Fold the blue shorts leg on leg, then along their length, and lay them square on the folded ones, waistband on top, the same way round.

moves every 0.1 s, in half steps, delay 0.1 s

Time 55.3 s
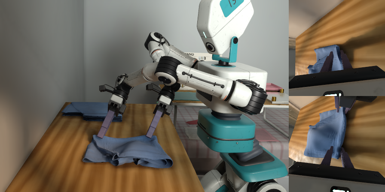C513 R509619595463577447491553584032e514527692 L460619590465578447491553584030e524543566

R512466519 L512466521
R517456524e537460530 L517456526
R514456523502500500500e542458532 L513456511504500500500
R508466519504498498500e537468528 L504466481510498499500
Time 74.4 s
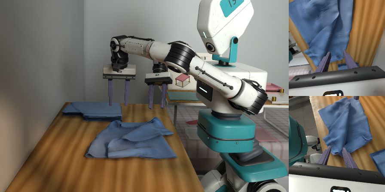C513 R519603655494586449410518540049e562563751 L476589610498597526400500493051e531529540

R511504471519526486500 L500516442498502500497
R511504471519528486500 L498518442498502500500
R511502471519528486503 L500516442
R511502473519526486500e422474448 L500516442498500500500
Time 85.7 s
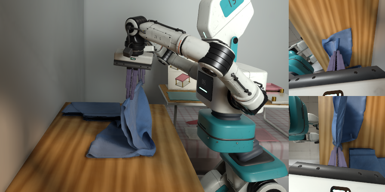C513 R500574667506598479401508508004e532548734 L491569564493596526401491507003e554525506

R483452474500494514500e492462479 L531470473505494508500
R483452474502494516500e496456478 L529470475505494506500
R483452472502492516500e500454478 L529470475505494506500
R483452472502492516500e502454478 L527472473506492503500
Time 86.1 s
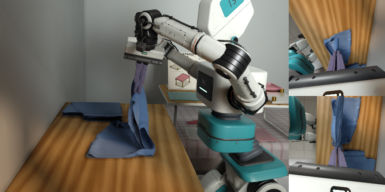C513 R496564661497598479400497502004e531540730 L497562559486595529401485503003e563526499

R483452474502492516500e499460476 L525474473506492503500
R483454474502492516500e501460476 L525476473504494504500
R485458473501494514500e504462477 L524478475504494504500
R485460475501494514500e502466478 L520480476504494502500
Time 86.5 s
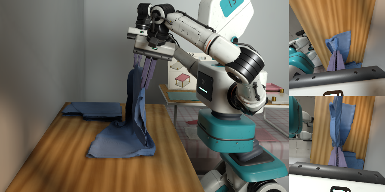C513 R493554656487597480401486496004e531531725 L503557553481593533402481496003e571528494

R486464477501494512500 L518482478504494502500
R488468481501496510500 L514484480502496502500
R490474483501496510500 L512486481502496502500
R491480487501498508500e507480487 L510490485502496502500
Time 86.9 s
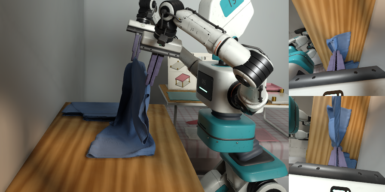C513 R490546651481596480403479492004e530525720 L507553549478591535402480492003e576529491

R495488494 L505494491
R498494500500500502500 L502498496
R498498502
hold
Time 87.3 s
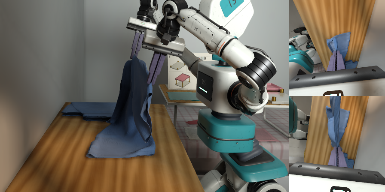C513 R489544649479596480403476491004e531522718 L508552547477590536403479490003e577530490

hold
hold
hold
hold
hold
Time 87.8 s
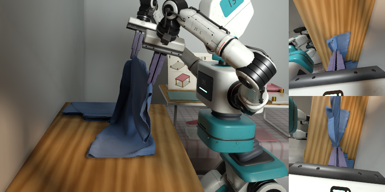C513 R489544649479596480403476491004e531522718 L508552547477590536403479490003e578530490

hold
hold
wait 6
R507508505 L506502501500500498500
R515516508500502498500 L513502505500502496500
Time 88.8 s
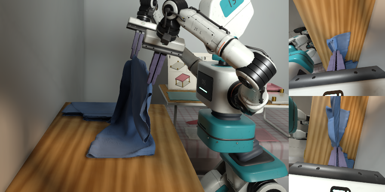C513 R489544649478596480403476491004e531522718 L508552547477590536403479490003e577530490

R521522512498502496500 L517500508499502492500
R526526515496500496500 L521502512499502490500
R530530517496500496500 L524504516499502490500e504490504
R534534518497502494500 L528504515499502490500
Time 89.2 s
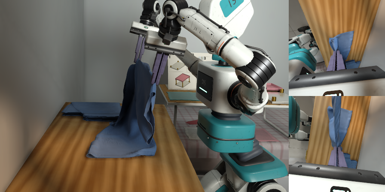C513 R495550652481595477403478491004e534527725 L513552550483592537401486492003e578529490

R538538518497502492500 L532504517499502490500
R540540518495502492500 L534504518501502488500
R542542520495502492500 L534506518500502486500
R544546519495500492500 L536508520500502486500
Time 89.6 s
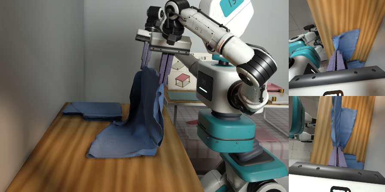C513 R503558656484595474402482493004e536532731 L519553554490592537401493493003e578529491

R546548519493500493500 L536508520501502488500
R548546519493502493500 L538508520501502488500
R548546519495502492500 L538508520501502488500
R546546517495502492500 L536510520499504488500
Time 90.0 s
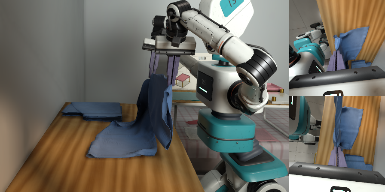C513 R514569660489595469401487495004e545543741 L528555559500593538400503494003e578529490

R546546517493502495500 L534512518499504488500
R544544517493502495500 L534512518501502488500
R542540514495502494500 L532512517501502490500
R537538512497500494500 L530512515501502490500e506498499
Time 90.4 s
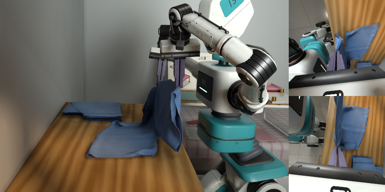C513 R522577663492593465401490496004e552550746 L534557562507592538401510496003e578529491

R533534511498500496500 L528512513501502492500
R531530511498502496500 L523510512499502492500
R527526509498502496500 L519510508499502494500
R521520506498502496500 L515508506499502494500
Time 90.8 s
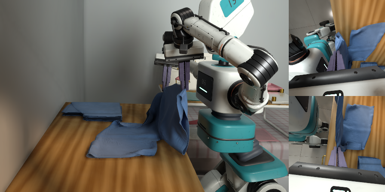C513 R529584665493593463400491497004e560557750 L540560565513592537401515497003e579529490

R512512503 L511504505
R504506502500500498500 L504502502500500498500
hold
hold
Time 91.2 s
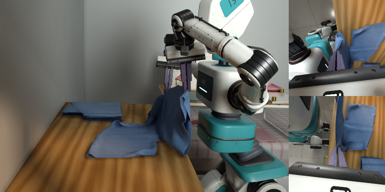C513 R531586666494592462400493497004e563560751 L542561566515591538402517497003e579529490

hold
hold
hold
hold
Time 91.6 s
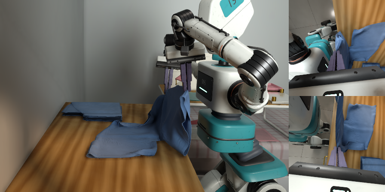C513 R531586666494592462400493497004e563560751 L542561566515591538402517497003e579529490

hold
hold
hold
hold
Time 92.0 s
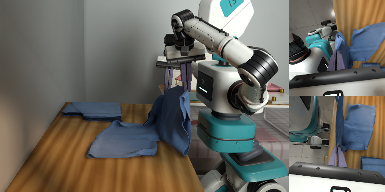C513 R531586666494592462400493497004e563560751 L542561566515591538402517497003e579529490

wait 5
R498500502 L484502500
R494500505502502500500 L468504499498502502500
R490502505 L458508499498502504500
R490502503 L453510497
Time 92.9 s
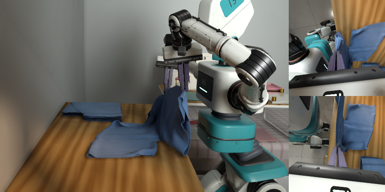C513 R530586666494592462400493498004e563560751 L538561566515592537401517498003e577529491

R488500503502502500500 L445514498498502504500
R487500505 L438518499497502506500
R485502506502502500500 L434524499497502506500e470492517
R484504504504502500500 L432528499499502506500e470494517
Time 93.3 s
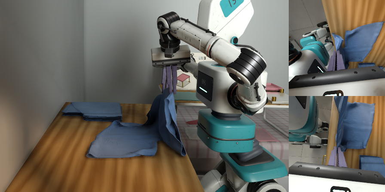C513 R528586667494593463400493499004e562559751 L527564566512592536401513499003e571528493

R484502502 L430532500499502506500
R484502502502504500500 L430538500497502506500
R484504502502504500500 L430542501495502507500
R484504502502504500500 L430546501495502507500
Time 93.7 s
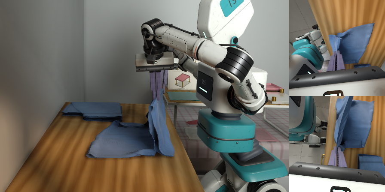C513 R524586667493593465400493500004e560558750 L512571566509593535400510500003e563528497

R484504498502504500500 L432554501495502507500
R483504496502506500500 L434560501495502507500
R483506492504506500500 L436566501495502507500e464512522
R483506490502506500500 L440570502494502505500
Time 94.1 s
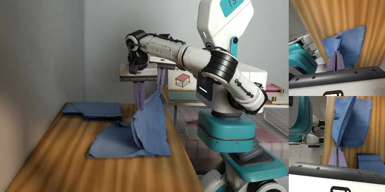C513 R521587667492594466400493503004e557557749 L498582566506595532400506502003e554531502

R485508490502506500500e489486495 L444574502494502505500
R485508488502506500500 L448576502494502505500
R486506485502504500500 L454576503494500505500
R489508487502504500500 L460574502494500505500
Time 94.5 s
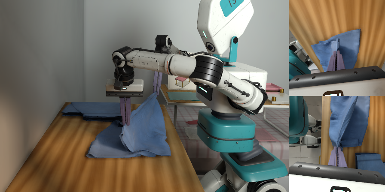C513 R517589664491594469401493508004e553553747 L485599567504596528400503503003e544537507

R489506487500506500500 L464566502494502505500
R491506487 L468562501494502505500
R491504491500502500500 L474554501e483516514
R493504493502502500500 L480544502496500504516
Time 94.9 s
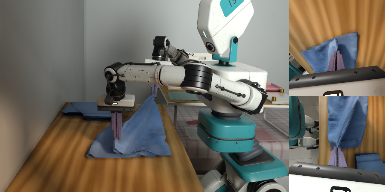C513 R514590661490595469401493510004e551552746 L478612568502597525400501504003e540541510

L488526499
R500500498500502500500
L498504500
L498502502500500500519
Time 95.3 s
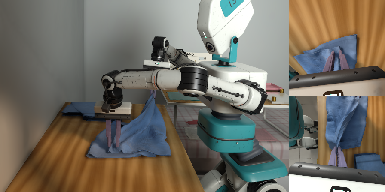C513 R513591660490595470401493511004e549551745 L476617568501597524400500504019e538543511

hold
hold
hold
L500500500500500500506
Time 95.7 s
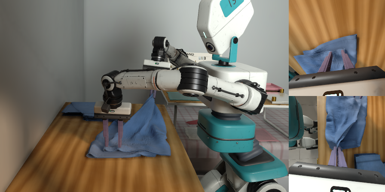C513 R513591660490595470401493511004e549551746 L476618568501597524400500504038e538543512

L500492500
R500500502 L500482500
R505496508 L500468500
R510494515498498500500 L502454500500500500505
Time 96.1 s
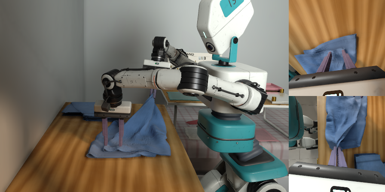C513 R513591660490595470401493511004e550552746 L476615568501597524400500504044e538541512

R514490523498494500500 L500438500
R517488528498494500500 L500426500e505468512
R517488528498496498500 L500422500e507464513
R517488528498494498500 L502424500
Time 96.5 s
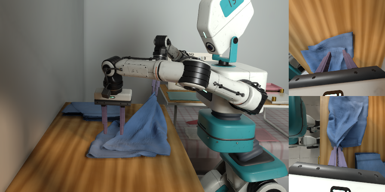C513 R516589665490594468401493508004e554554748 L476603568501597524400500504049e540537513

R515490525498494500500 L500436500
R512492521498496500500 L500452500500500500503
R507496511 L500474500
hold
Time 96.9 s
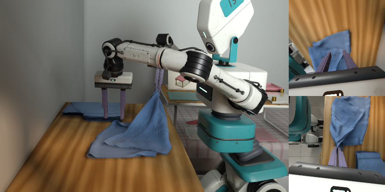C513 R520587670492594466400493504004e560558750 L476589568501597524400500504049e541532515

hold
hold
hold
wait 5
L498500502 B500500498
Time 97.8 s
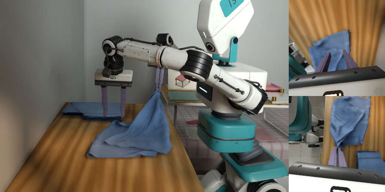C513 R520587671492594466400493504004e560558750 L476588568501597524400500504052e541531515

R498498498 L498500504500502500500 B500500496
R498498496 L499500506 B500500494
R497500494500498500500 L497500506 B500500493
R495500494 L497500508500502500500 B500500491
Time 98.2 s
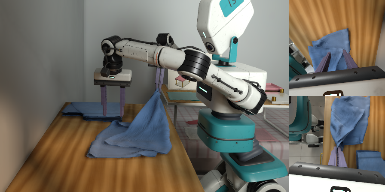C513 R520587671492594466400493506004e561558751 L475588570501597524400500506052e539532517

R495500492500496500500 L499500508 B500500489
R495500490 L499500508500502500500 B500500487
R493500489498496500500 L497500508 B500500485
R491500487498494500500 L497500508500502500500 B500500483
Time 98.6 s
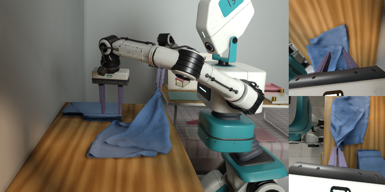C513 R521587672491594466400493506004e563556751 L473588577503597524401500511052e535532520

R488498485500494500500 L497498506 B500500482
R488498481500494500500 L498498504 B500500481
R488500479500494500500 L498500504500502500500 B500500480
R486500479500494500500 L499500506 B500500479
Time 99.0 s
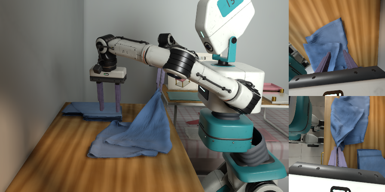C513 R521587673491594466401493507004e567554752 L470588587505597524402500519052e527532527

R486498479500492500500 L501500506 B500500478
R486498477500492500500 L500500504 B500500477
R483500476498492500500 B500500477
R483500476498492500500 L498500502 B500500477
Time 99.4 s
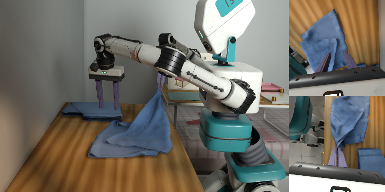C513 R522587674491594466401493508004e570551752 L468588596506597524403500525052e522532532

R483500476500492500500e475482489 B500500477
R483498474500492502500 L500500502500502500500 B500500476
R481498474500490502500 B500500476
R483500476500490500500 L500500500 B500500477
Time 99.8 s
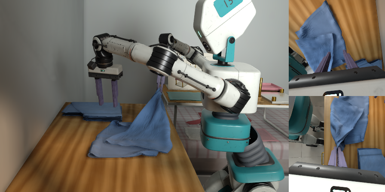C513 R522587674490594467401493508004e574547751 L467588607508597523406500534052e515532540

R483500476500492500500 B500500478
R483498474498492500500 L500500496 B500500479
R483498476498492500500 L500500496500498500500 B500500479
R484500478500492500500 L500500496 B500500480
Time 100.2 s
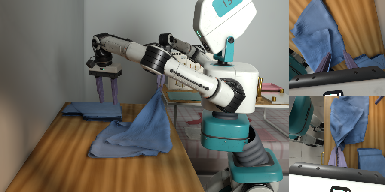C513 R522587674491594466401493508004e576545750 L466588616510597522408500540052e510532545

R484500478500492500500 L502500496 B500500482
R486500477500492500500 L501500494 B500500483
R488498479500492500500 L499500494500498500500 B500500485
R486498481500494502500 L499500494 B500500486
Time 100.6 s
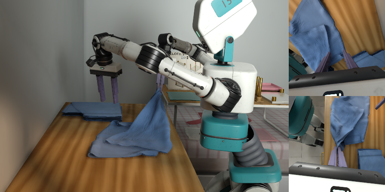C513 R522587673491594466400493507004e576543749 L466588621511597522410500543052e507532548

R488500483500494500500 L499500494 B500500488
R490500485500494500500e485490492 L499500494 B500500490
R491500487498496500500e489492493 L499500494500498500500 B500500492
R493500489 L501500492 B500500493
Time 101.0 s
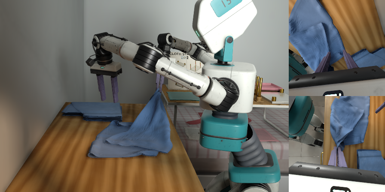C513 R521587672491594466400493506004e577542748 L466588625511597521411500546052e504532551

R495500490500498500500 L499500492500498500500 B500500495
R495498492500496500500 L499500492
R495500494 L499500490500498500500e505494491
R498500496500498500500 L499500492
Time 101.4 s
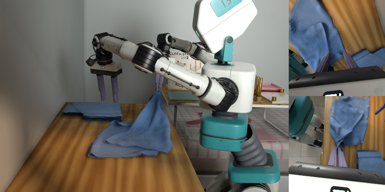C513 R520587671492594466400493505004e577541747 L466588624511597521411500546052e504532551

hold
R498500498 L502500498
hold
hold
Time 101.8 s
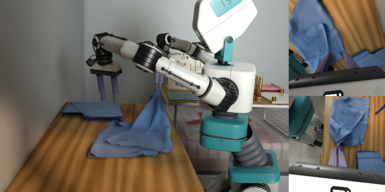C513 R520587671492594466400493504004e576541747 L466588623511597522411500545052e504531549

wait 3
L509508509498496500497
L516516518498492500494
L521522524496488500500
L525526527496486502490
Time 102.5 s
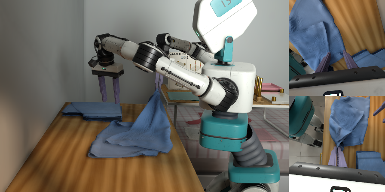C513 R520587671492594466400493504004e576541747 L468589625510597521409500542052e504531550

L529530531496484502500
L529534531496482500496
L527540531494480501500
L525544529494478503495
